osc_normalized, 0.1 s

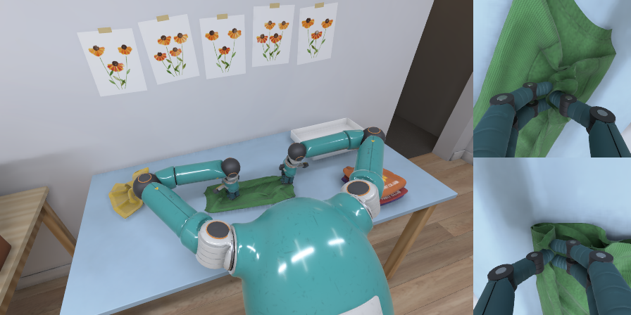R 483 -171 28, 38 0 -93, -92 14 -38, 0, tips 0 -6 142, 12 6 143, -12 6 144. L 472 104 38, 37 -1 -93, 88 31 35, 0, tips 0 5 141, 12 -7 144, -12 -6 144. Base. Camera -316 264 843, 77 -20 -60, -30 -95 -6

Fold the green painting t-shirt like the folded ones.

[-0.007, 0.003, 0.005, 0.002, 0.031, 0.000, 1.00, 0.000, 0.000, 0.000, 0.000, 0.000, 0.000, 0.000, 0.000, 0.000, -0.015, 0.001, 0.000, 0.002, 0.030, 0.000, 1.00, 0.000, 0.000, 0.000, 0.000, 0.000, 0.000, 0.000, 0.000, 0.000, 0.000, 0.000, 0.000]
